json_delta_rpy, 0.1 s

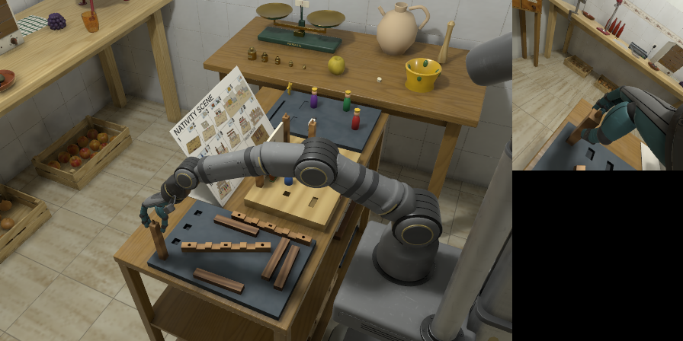R 675 187 155, -1 25 -97, 100 1 -1, 36, tips 13 15 105, 18 64 106, 3 64 105. Base. Camera 36 748 1052, 37 -65 -67, -89 -46 -5

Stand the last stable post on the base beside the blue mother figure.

{"arm": {"grip": 0.31, "thumb": {"thumb_x": 0.0, "thumb_y": 1.0, "thumb_z": 0.0}, "index": {"index_x": 0.0, "index_y": -1.4, "index_z": 0.0}, "middle": {"middle_x": 0.0, "middle_y": -1.2, "middle_z": 0.0}}}
